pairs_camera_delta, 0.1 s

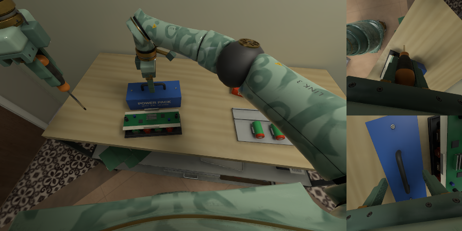R -89 -140 563, 0 54 84, 7 84 -53, 78. L -297 -98 335, 0 54 84, -27 -81 52, 28. Base. Camera 521, 0 -54 -84

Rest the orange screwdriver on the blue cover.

R: position x=+8 y=+8 z=-35 rotation rx=-0.1 ry=+0.0 rz=+0.0 grip=+22 | L: position x=+0 y=+0 z=-1 grip=-28 | base forward=+0 left=+0 turn_left=+0.0
